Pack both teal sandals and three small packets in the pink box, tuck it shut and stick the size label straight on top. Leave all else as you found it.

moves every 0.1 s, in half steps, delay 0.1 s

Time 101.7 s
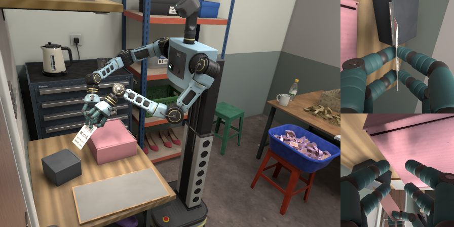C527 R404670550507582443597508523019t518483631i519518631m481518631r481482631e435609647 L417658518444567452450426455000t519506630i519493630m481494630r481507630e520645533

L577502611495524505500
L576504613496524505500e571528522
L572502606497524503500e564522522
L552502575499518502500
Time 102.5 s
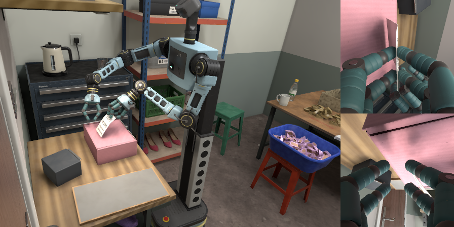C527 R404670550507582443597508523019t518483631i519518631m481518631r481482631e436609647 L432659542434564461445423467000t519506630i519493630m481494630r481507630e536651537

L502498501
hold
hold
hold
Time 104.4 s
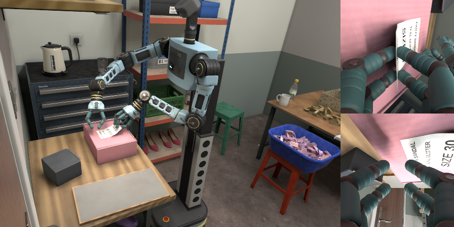C527 R414673532507582443597508523019t518483631i519518631m481518631r481482631e438610633 L440676546435567464441426467000t519506630i519493630m481494630r481507630e545653537

R507532496
R504522501
hold
Ri500502502
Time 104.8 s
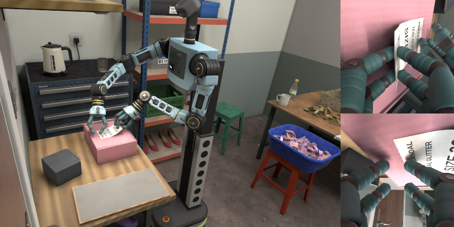C527 R416677529507582443597508523017t518483631i519516630m481518631r481482631e440612629 L440677547436568464441426467000t519506630i519493630m481494630r481507630e545653537

hold
Ri500504503
Lt500497499i500505498m500505498r500495498
Ri500504503 L501498498t500499499i500502499m500502499r500498499
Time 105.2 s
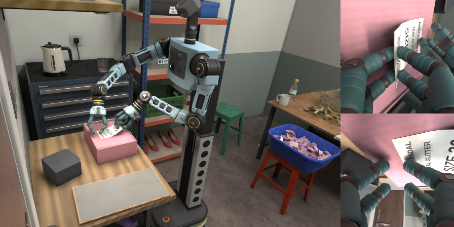C527 R417677529507582443597508523017t518483631i519515629m481518631r481482631e440612629 L440677547436568464441426467000t519506630i519493630m481494630r481507630e545653537

Ri500505504 L499496498t500501500i500499500m500499500r500501500
Lt500503500i500496500m500497500r500503500
Ri500506504 L497494497t500505500i500495500m500495500r500505500
L497496497502500501500t500510500i500490500m500489500r500509500
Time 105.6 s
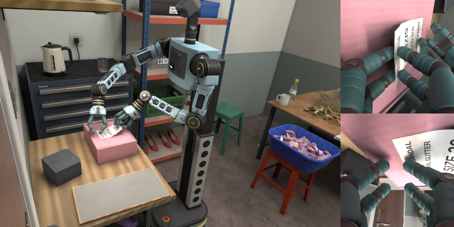C527 R417677529507582443597508523017t518483631i519515630m481518631r481482631e440612628 L440676546436568464441426467001t519508630i519491630m481492631r481509630e545653537

Ri500507503 L499496498i500493500m500488500
L502498501t500506501i500495501m500489500
Ri500508503 L505498504m500492500r500503501
L509498507m500494500
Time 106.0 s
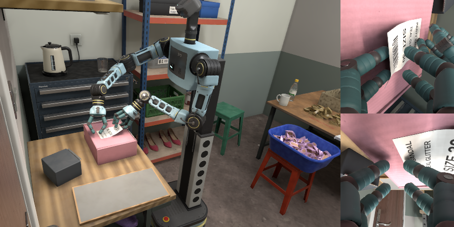C527 R416677529507582443597507523017t518483631i519516631m481518631r481482631e440612629 L440676546436568464441426467017t519517631i519484631m481482631r481516630e545653536

L512498510m500496500
L515498513m500497500
Ri500508503 L517500513m500498500
L519498514
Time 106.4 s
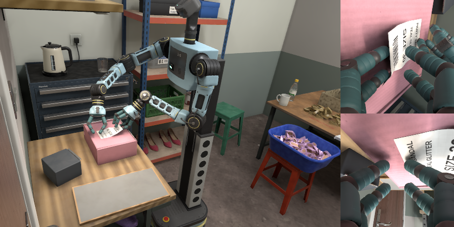C527 R416677529507582443597507523018t518483631i519517631m481518631r481482631e440612629 L441676546436567464442426466019t519518631i519483631m481480631r481518631e545653537

L516498509m500502500
L513500506m500504500
L511502505
Ri500510503
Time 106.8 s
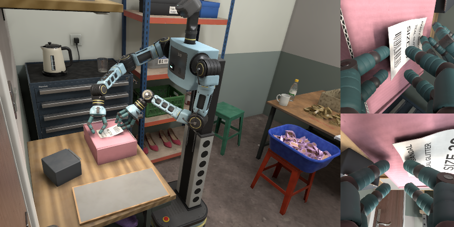C527 R416677529507582443597508523017t518483631i519516631m481518631r481482631e440612628 L444675549436568465441426467019t519518631i519483631m481481631r481518631e548653537

hold
hold
Ri500510503 L500500500
hold
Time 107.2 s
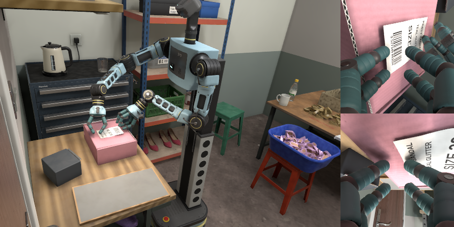C527 R416677529507582443597508523018t518483631i519516631m481518631r481482631e440612628 L445676549436568465441427467019t519518631i519483631m481482631r481518631e548653537

hold
Ri500511503
L499500498
L499502498
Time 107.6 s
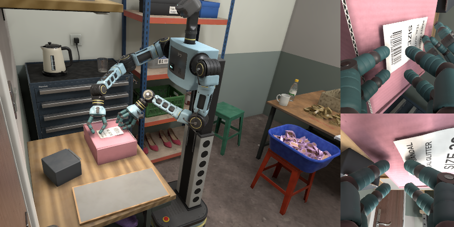C527 R416677529507582443597508523018t518483631i519517631m481518631r481482631e440612628 L445676549436568465441427467019t519518631i519483631m481482631r481518631e548653537

Ri500511503
hold
L500500500
Ri500512503
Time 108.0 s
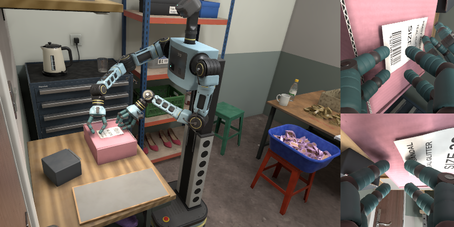C527 R416677529507582443597508523018t518483631i519517631m481518631r481482631e440612628 L444676549436568465441426467019t519518631i519483631m481482631r481518631e548653537

hold
R501502504 L502492499
R500480508 L507480496500496500500
R481468536 L500468492501494498500
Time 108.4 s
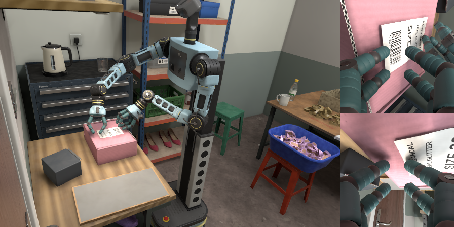C527 R416677529507582443597508523018t518483631i519517631m481518631r481482631e440612629 L444676549436568465441427467019t519518631i519483631m481482631r481518631e548653537

R454464583i500507502 L487462486502496494500e473498513
R436480615i500495499 L458470473504498493500
R435500621i500491498 L421486455505500491500
R449518594e496502557 L391506438505500489500
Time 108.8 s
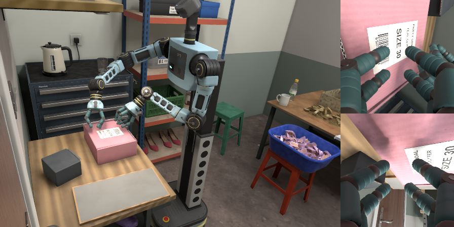C527 R410672539506582443597508523028t518483631i519527634m481518631r481482631e436610639 L442670546438570464440428464019t519518631i519483631m481482631r481518631e544653538

R469530551i500494498 L374522425507500490500
R489530518 L387532429507500491500
R502520501 L420536446506500493500
R506508500 L459532470
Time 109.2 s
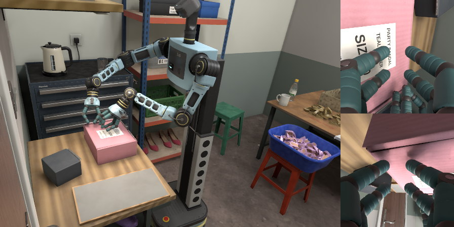C527 R402677551507582443597508523020t518483631i519518631m481518631r481482631e436611647 L422673535443575466435434462019t519518631i519483631m481482631r481518631e527649536

R506504502 L486526490
R504504501 L511518505
Ri500502501 L534510518e528512512
L554506530
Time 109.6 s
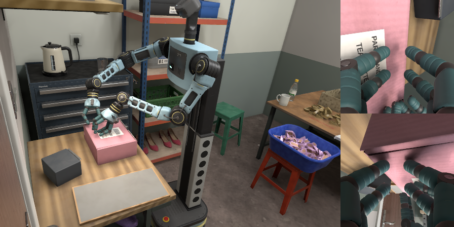C527 R403677551507582443597508523017t518483631i519516630m481518631r481482631e437612646 L418678532444576467434435461017t519518631i519485631m481484630r481518631e524647535

L566506537i500497501
Ri500503501 L573506542m500497501
L577506545i500496501
Ri500503502 L575506544i500495501
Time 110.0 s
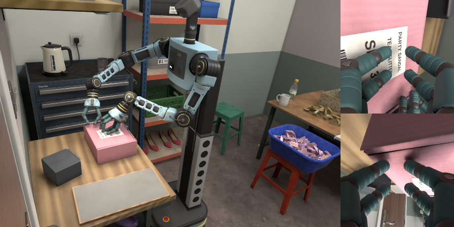C527 R403677551507582443597508523017t518483631i519516630m481518631r481482631e437612646 L428678538444576467435435461016t519518631i519485631m481485630r481518631e534651538

Ri500504502 L573506543m500496502
L559506533i500494501m500495502
hold
L516504509i500493501m500494501
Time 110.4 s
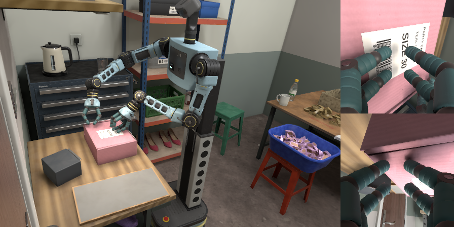C527 R403677551507582443597508523017t518483631i519516631m481518631r481482631e437612646 L439679545444576467435435461017t519518631i519485630m481485631r481518631e542652539

Ri500505502
Lm500493502
Li500493502m500493502
R504494501t500488500i500519501m500512500r500488500 L504494501t500511500i500480501m500480501r500511500
R504476501t500484500i500526500m500515500r500485500 L504476501t500515500i500472500m500472500r500515500e495500509
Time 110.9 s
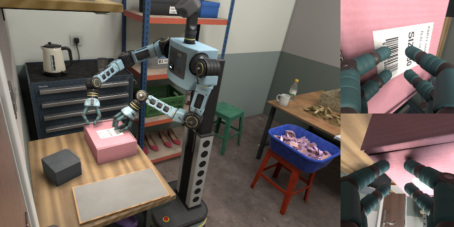C527 R403677551507582443597508523018t518483631i519516631m481518631r481482631e437611646 L440679545444576467435435461017t519518631i519484630m481485631r481518631e542653539

R508448508i500528499r500486500 L515450498i500471500m500470499
R516420525i500511499 L533426495i500475498m500475498
R528406549i500498500 L558408492i500490500m500490499
R540406572i500493500 L582408488i500506501m500506501
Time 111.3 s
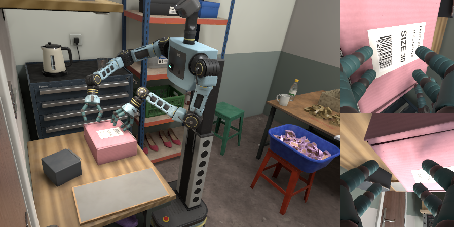C527 R403671553507582443597508523058t518467631i519541631m481532631r481468631e435609650 L442672545444576468434435461058t519532631i519458630m481458630r481531631e543653539

R545420585i500493500 L598422484i500512501m500511501
R546438588 L599440480m500511501e558500487
R536462570 L580462483i500507500
R522480541 L547480488
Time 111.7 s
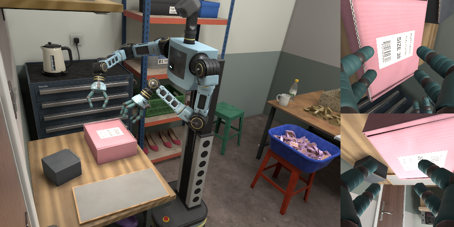C527 R410656566506582443597509523051t518467631i519534631m481533631r481467631e436602667 L457658543444576468434435461053t519533631i519464631m481464631r481533631e551653537

hold
hold
hold
hold
